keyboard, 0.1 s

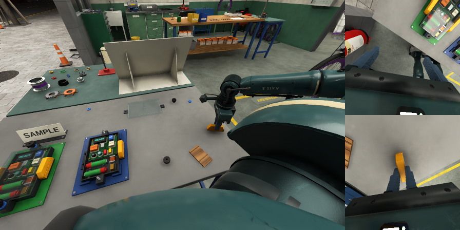R 204 443 389, 0 100 0, 11 0 99, 15. L -568 242 -16, 0 100 0, 80 0 60, 110. Base. Head -37 44. Camera 480, 0 69 72, 100 0 0

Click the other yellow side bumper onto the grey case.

R> a11 r15 s3 e2 x15
